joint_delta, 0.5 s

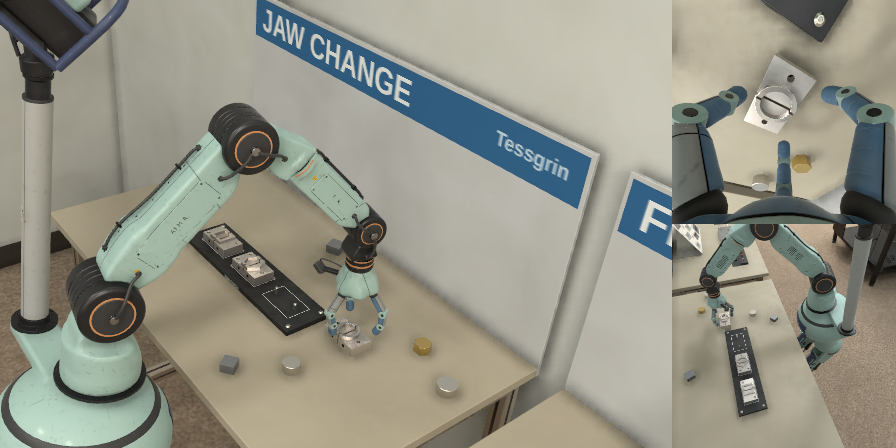R joints 10 30 100 2 42 -11, 488 -86 49, 0 0 -100, 100 -1 0, 92, tips 0 -54 146, 47 27 146, -47 27 146. Torso joints 274. Base. Camera -412 -1093 1128, 54 66 -53, 80 -60 7

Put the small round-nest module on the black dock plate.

R497531506496458507475t500513500i487493500m513493500
